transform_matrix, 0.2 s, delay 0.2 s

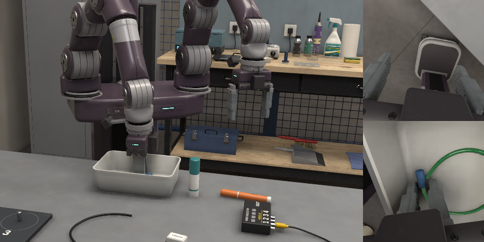R 417 -93 20, -15 8 -99, 87 -45 -17, 18. L 428 208 161, 0 0 -100, 0 -100 0, 94. Base. Camera 1498 -400 491, -90 35 -28, 35 94 3
right matrix: 0.461 0.874 -0.150 0.417 0.887 -0.454 0.081 -0.093 0.003 -0.171 -0.985 0.020; gripper: 0.018
left matrix: 1.000 0.000 -0.002 0.428 0.000 -1.000 -0.001 0.208 -0.002 0.001 -1.000 0.161; gripper: 0.094
base: 0.000 0.000 0.000

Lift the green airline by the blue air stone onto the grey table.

right matrix: 0.462 0.874 -0.150 0.416 0.887 -0.455 0.082 -0.093 0.003 -0.171 -0.985 0.020; gripper: 0.000
left matrix: 1.000 0.000 -0.002 0.428 0.000 -1.000 0.000 0.208 -0.002 0.000 -1.000 0.162
